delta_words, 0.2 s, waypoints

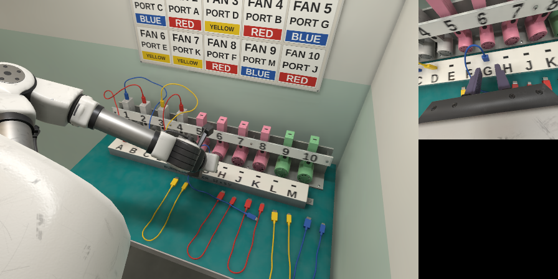R -19 607 600, 21 75 62, 95 -1 -30, 30. Base. Camera 691, -1 65 76, 100 1 0

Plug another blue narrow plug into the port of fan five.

R right 8 up 15 near 41 tipnear 16 ccw 13 tipleft 1 close 3 B500500500
